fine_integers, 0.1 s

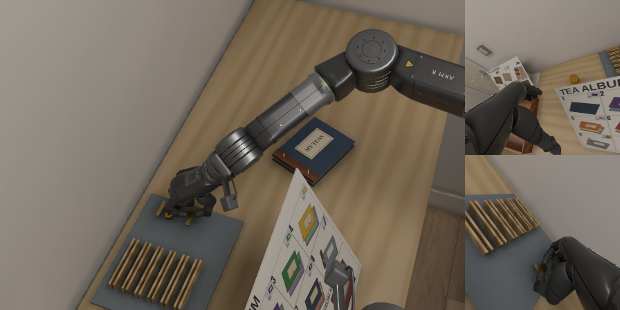R 670 -321 32, 0 0 -100, 99 -13 0, 5, tips 18 32 106, 18 60 108, 7 45 63, -10 42 57, -22 41 51. L 588 172 318, 0 0 -100, -100 0 0, 96, tips 15 12 123, 21 -106 124, 4 -106 125, -13 -107 122, -28 -104 102. Base. Camera 649 405 1116, -6 -63 -78, -99 13 -2
66999,-32120,3185,23585,20730,60,491,1804,3240,10633,1816,5974,10812,655,4488,6300,-1022,4162,5667,-2179,4130,5113,58795,17196,31762,22187,-22174,-35,9600,1512,1199,12309,2106,-10565,12424,400,-10619,12530,-1251,-10690,12154,-2810,-10439,10221,0,0,0

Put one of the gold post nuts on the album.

63655,-36528,4142,24897,19149,55,0,1805,3871,10284,2006,5077,10315,656,4496,6300,-1050,4162,5678,-2163,4198,5040,58746,17119,31800,22195,-22181,-50,9600,1512,1199,12309,2106,-10565,12424,400,-10619,12530,-1251,-10690,12154,-2810,-10439,10221,-9,30,2
